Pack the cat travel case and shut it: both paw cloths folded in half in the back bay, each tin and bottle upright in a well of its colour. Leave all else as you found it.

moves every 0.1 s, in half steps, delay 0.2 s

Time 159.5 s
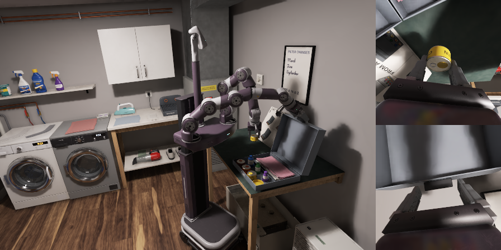C522 R671633573565574516476500597094e564592568 L611685624510594533404500528055e587565617

R467462492
R451444475500506500500 L490496483500502502500
R439442449500516500500 L482492450500506502500
R438452427500524500500 L477492422497510503500
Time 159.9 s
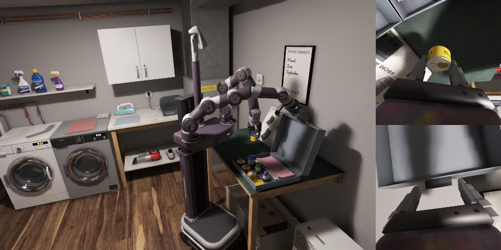C522 R668630572565574516476500597094e561588567 L612686624510594533404500528055e587565617

R440464411500526502500 L473494404497512505500
R446476404500526502500 L472496398497514505500
R451486401500524502500 L472498398497512505500
R453494401500522502500 L470498399497512505500
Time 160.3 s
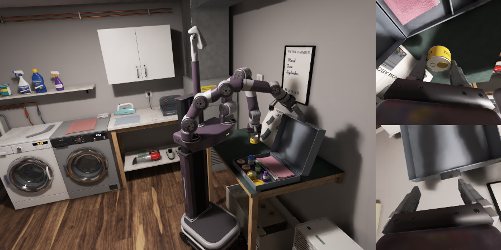C522 R656620558567574506491500600094e549574564 L608684610510594532406498534055e585564609

R453496399500518502500 L466498398495512505500
R455500400500516502500 L464500400495512505500
R456502398498516501500 L465500400497514503500
R458504398498516501500 L465502402497514503500
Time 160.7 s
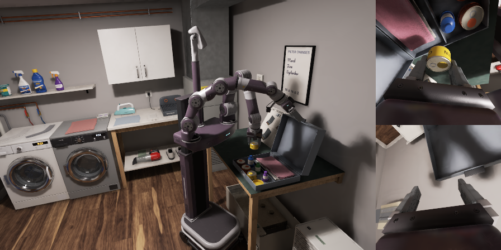C522 R646618537567574496507500600094e541569558 L602684588510595529410496543055e582567598

R460506399500516500500 L465506400495512503500
R460508399500516500500 L467512401495512503500
R460508399498516500500 L469516401498514501500
R461510401498516500500 L475522403498514500500
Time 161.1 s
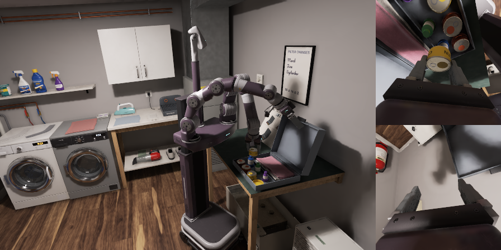C522 R639618517566575489517500599094e537569551 L596685569511596527414495550055e577571588

R461510401498516500500 L480530402497514497500
R464508400498516500500 L487538406497516495500
R464510400500516500500 L492544409500518494500
R464510404500516498500 L497544421500518492500
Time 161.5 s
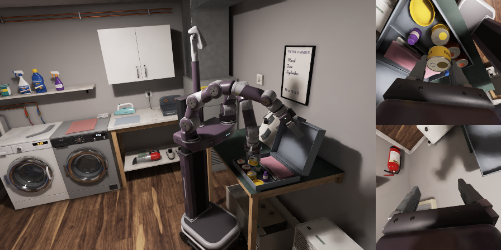C522 R630621495564574481528500596094e535570543 L591690548513596526419495558055e574581575

R467510409499518498500 L505540441501518490500
R474506431499516498500 L505530464502514492500
R484502465498510500500 L504516484501508496500
R494498492498504500500 L503504495499504498500
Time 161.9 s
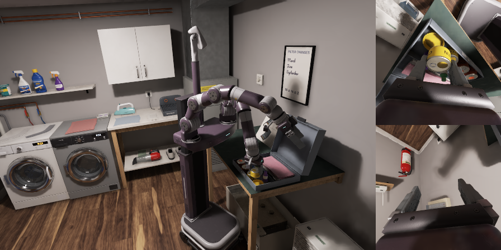C522 R622624471562574473540500592094e535575534 L590700529522594524428499569055e571596564

L502498500
hold
hold
hold
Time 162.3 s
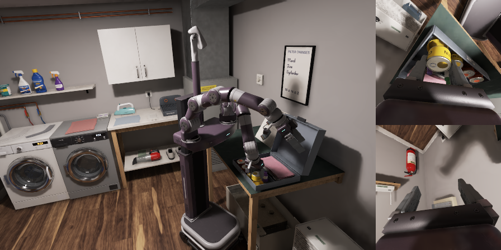C522 R619624466561573470544500590094e534576532 L590703526525594524431500572055e570600563

hold
hold
R502496507 L501498504
R502498509 L503498505
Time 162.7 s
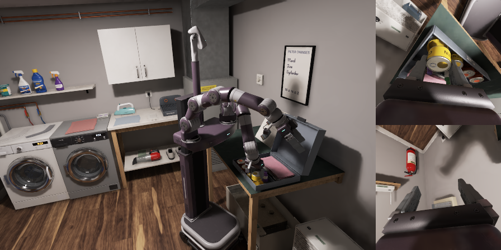C522 R620624466561573470544500590094e535576532 L590703526525594524431500572055e570600563

R500498506
hold
hold
L500500502
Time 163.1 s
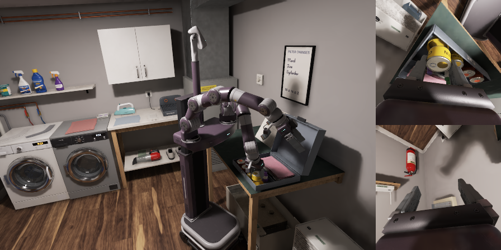C522 R620624467561573470544500590094e535575532 L591703526525594524431500572055e570600563

L508514502
L514528502
L510534501
L504530501
L500530502
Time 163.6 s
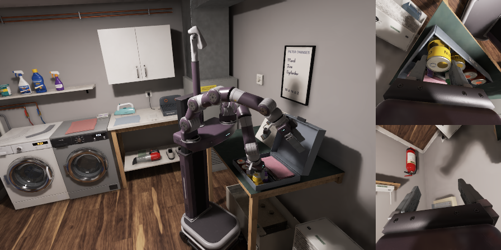C522 R620624467561573470544500590094e535575532 L592706526525594524431500572055e572602562

L500528502
L500516502
L500504502
hold
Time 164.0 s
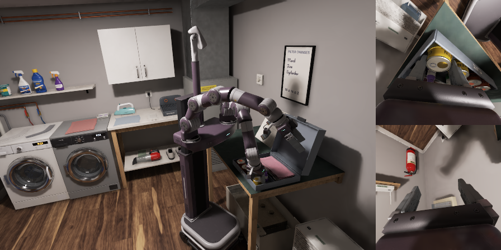C522 R620624467561573470544500590094e535575532 L593713526525594524431500572055e572608560

hold
L500498502500500500510
L500498502500500500506
hold
hold
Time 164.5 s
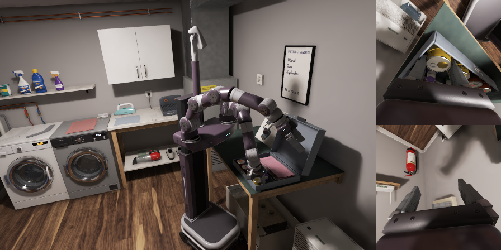C522 R620624467561573470544500590094e535575532 L593714526525594524431500572056e572609560

R509496523500498500500 L500484502
R525494558500492500500 L500458502
R536494587500486500500 L505438520497502503500
R542496602500482500500 L515432547494506507500
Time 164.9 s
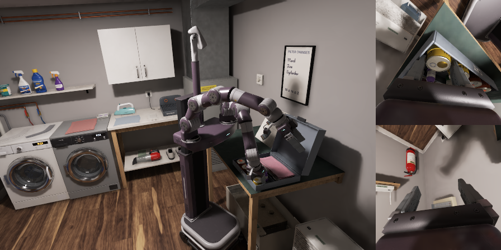C522 R620624467561573470544500590094e535575533 L593714526525594524431500572061e572608560

R545498606500482500500 L523434570491510510500
R546500604500482502500 L527440581490512514500
R544500604500482500500 L528450585492512515500
R544500602500482500500 L529458590492512515500
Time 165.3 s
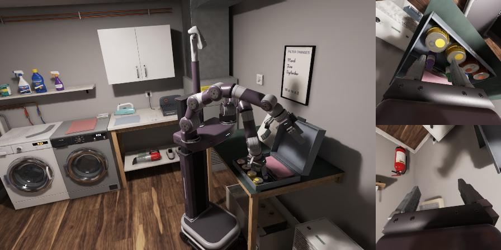C522 R629623488565573477533500594094e536572541 L595699534522596519434500575061e574591569

R544498602500482500500 L530466594492512515500
R544496602500482500500 L531472597492512515500
R542496603500482500500 L531478599495510513500
R542498602500482500500 L531482599496508509500
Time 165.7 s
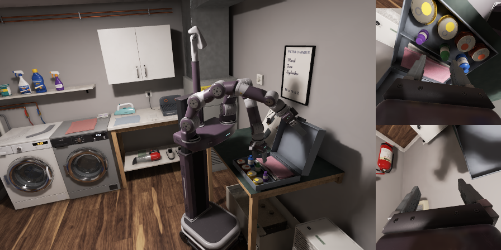C522 R638624507566573484522501597094e540571549 L601691550514598511440500580061e581575584

R542498602500480500500 L531482599496508507500
R540498601502480499500 L531484599499506506500
R538500603502480499500 L531486599499504504500
R538500603500480498500 L530486601499504504500
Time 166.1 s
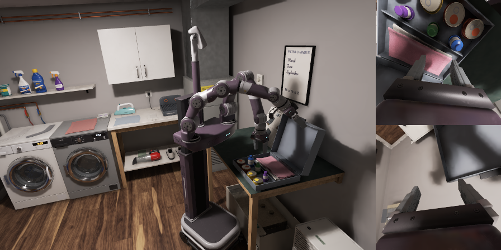C522 R649623531567574494507502600094e545573555 L608686573505600503447500585061e586567599

R538498603500480498500 L530486601499504504500
R538498603502478500500 L528486600
R535500598502478500500 L528486602502502500500
R530500586502476499500 L528486602502502500500
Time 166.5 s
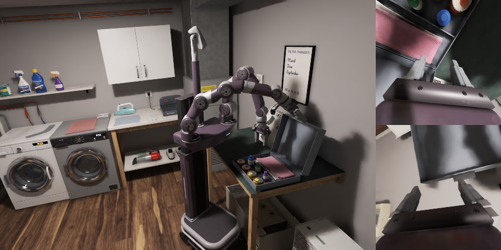C522 R658624553568573504493501600094e551576562 L615683594502600501450500587061e590562613

R518498560500482498500 L526488601501502502500
R506498526500490498500 L526488601
L521488594
L519490581502502499500
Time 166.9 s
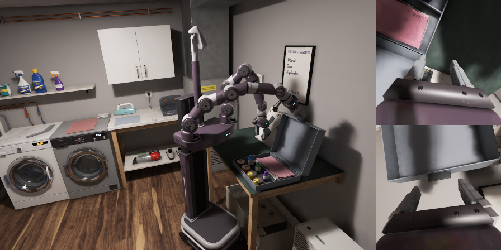C522 R665624571566574515478500597094e558583567 L622680615500600500451500587061e591559625

L514492557
L506496533
L501498513
L499498504
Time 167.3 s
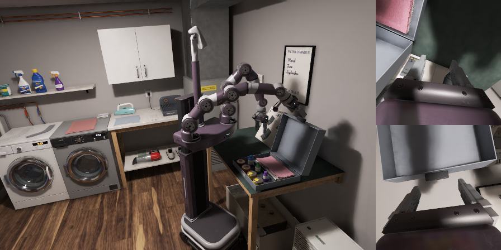C522 R666624572566573516476500597094e558583567 L626678632500600499452501588061e592559633

hold
hold
hold
hold
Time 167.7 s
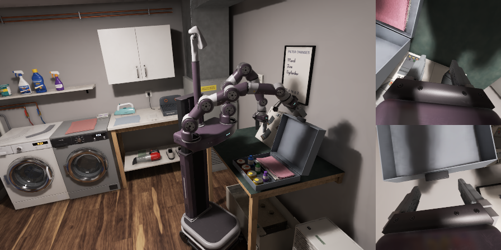C522 R666624572566573516476500597094e558583567 L626678634500600500452500588061e592559633

hold
R495498497 L494498499
L495498497
hold
hold
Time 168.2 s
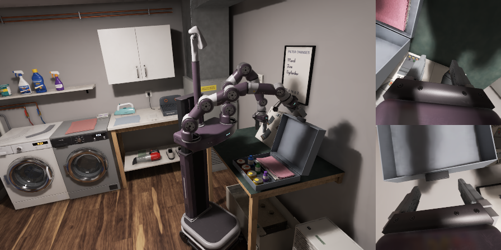C522 R666624572566573516476500597094e558583567 L626678634500600500452500588061e592559633

L498498501
hold
R503510503
R516528504
R519534505
R519530505
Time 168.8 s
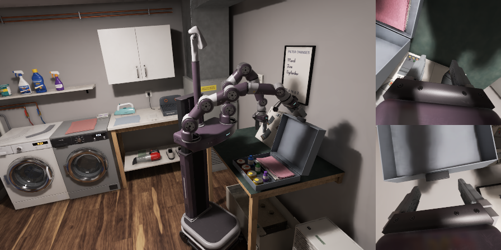C522 R666625572566573516476500597094e559584567 L626678633500600500452500588061e592559633

R517524504
R515522506
R509514504
hold
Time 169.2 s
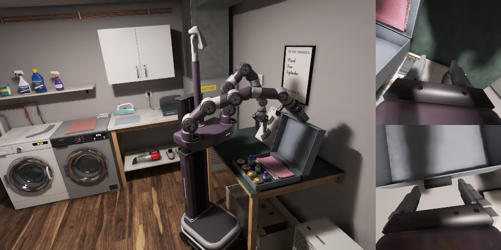C522 R671632573566573516476500597094e563591567 L626678633500600500452500588061e592559633

hold
hold
R496498499500500500460
R496498499500500500460
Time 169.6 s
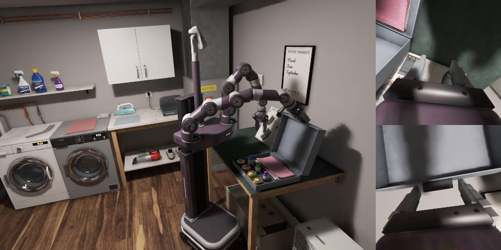C522 R673634573566573516476500597094e565594568 L626678633500600500452500588061e592559633

R496498499500500500460
R496498501500500500490
R484496498500500502490
R455490491498500508490
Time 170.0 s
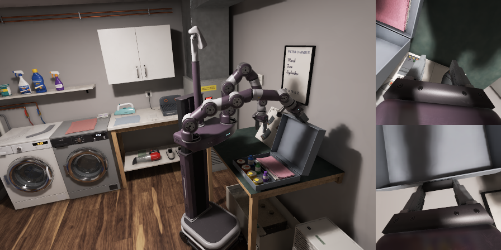C522 R673634573566573516476500597070e565594568 L626678633500600500452500588061e592559633

R422484482496500516500
R395484475494500523500
R383492472494500525500
R383502472493500527500
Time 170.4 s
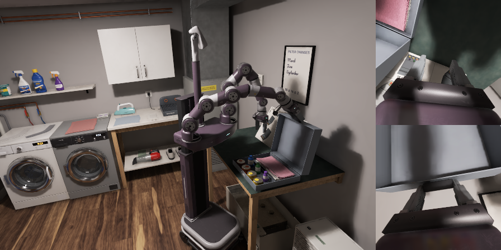C522 R663632571562577515477500597070e559585567 L626678634500600500452500588061e592559633

R385512473493500527500
R387522473493500527500
R387530473494500525500
R389538474494500525500
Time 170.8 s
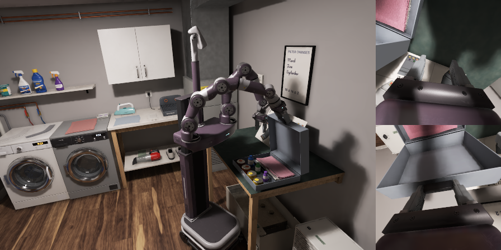C522 R639632565549586512476500597070e544571566 L626678633500600500452500588061e592559633

R393544475494500523500
R397550476497500520500
R402554479498500516500e453494498 Le502500500
R406560480498500514500
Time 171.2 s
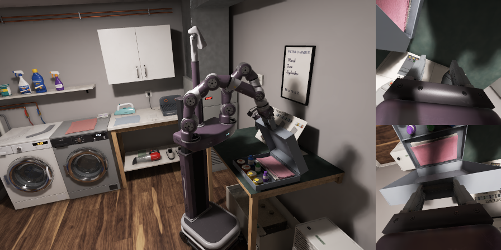C522 R618638560538592509476500597070e531564565 L626678633500600500452500588061e592559633

R410564481497500512500
R414568482497500512500
R420572484499500510500e494496492 Le498500500
R425578485498500510500e507500487
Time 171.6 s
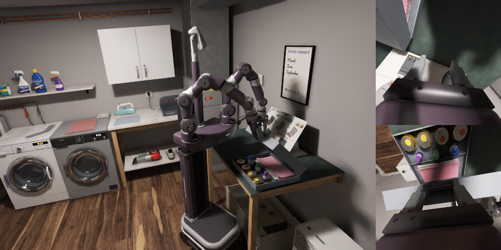C522 R596653554530595507476501597070e522562565 L626678633500600500452500588061e592559633

R432582485e514512485
R437588486500500506500e523522483
R445592488500500508500e528536480 Le502500500
R453596488
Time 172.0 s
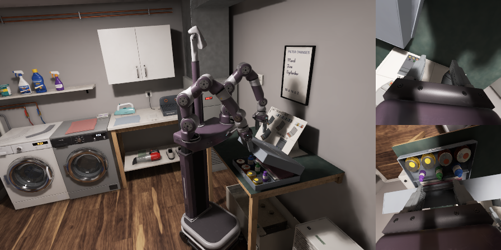C522 R583669551527596506477500597070e521563562 L626678633500600500452500588061e592559633

R461592490
R473580493499498506500
R479564495
R486548497
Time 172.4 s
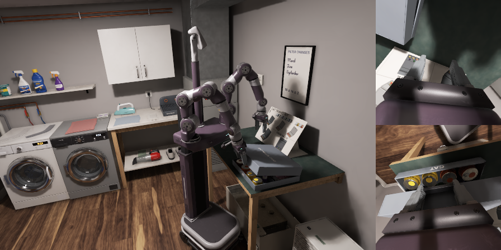C522 R573691549526597506477500597070e525574559 L626678634500600500452500588061e592559633

R488536497
R490530498500498506500
R492526498
R492524498
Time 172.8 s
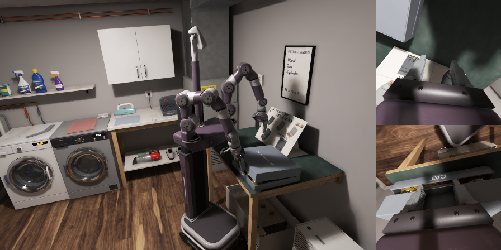C522 R571701549525597505477500597070e526583558 L626678634500600500452500588061e592559633

R492526498
R494528499
R494528499
hold
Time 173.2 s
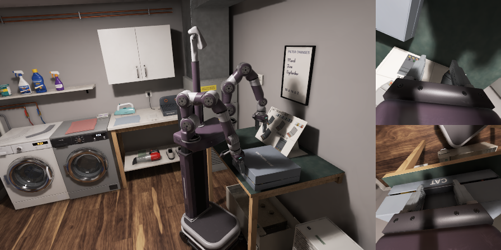C522 R571705549524597506477500597070e527587557 L626678634500600500452500588061e593559633

R494514499
hold
hold
R494506499499500504524
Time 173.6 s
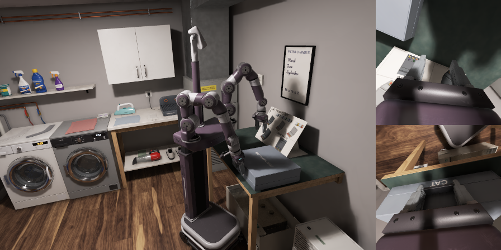C522 R571706549524597505477500597070e527589557 L626678634500600500452500588061e593559633

R492496498
R493472494
R487454495
R484446492
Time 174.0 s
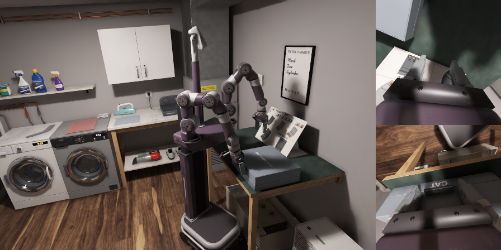C522 R569706548523597505477500597094e528588557 L626678633500600500452500588061e592559633

R481442485e487446495 Le498500500
R477434476e485436488 Le496500499
R473428466
R473428462
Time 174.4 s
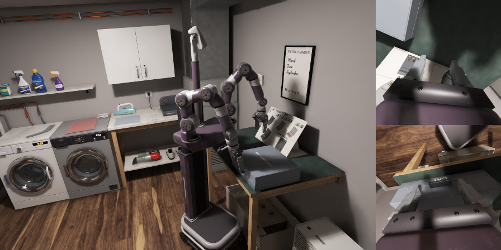C522 R566694546522597505477500597094e524578557 L626678634500600500452500588061e592559633

R474434464
R483456477
R492478490
hold
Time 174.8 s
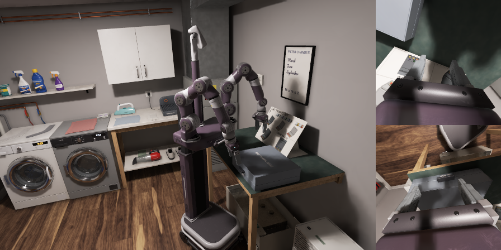C522 R560680539523597505477500597094e517566556 L626678633500600500452500588061e592559633

hold
hold
hold
hold
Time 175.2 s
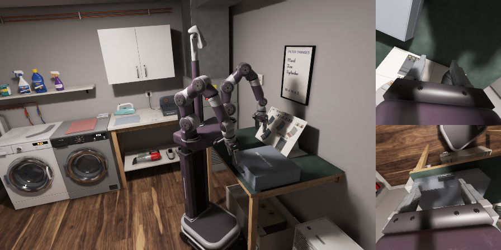C522 R560678538522597505477500597094e515564557 L626678633500600500452500588061e592559633

hold
R500500498
hold
hold
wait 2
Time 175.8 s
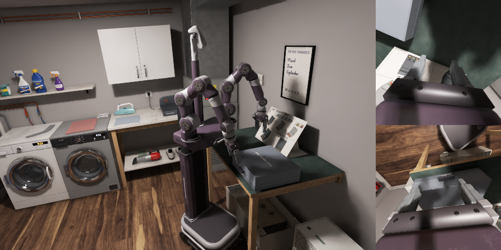C522 R560679538522597505477500597094e516564556 L626678633500600500452500588061e592559633

hold
hold
hold
hold
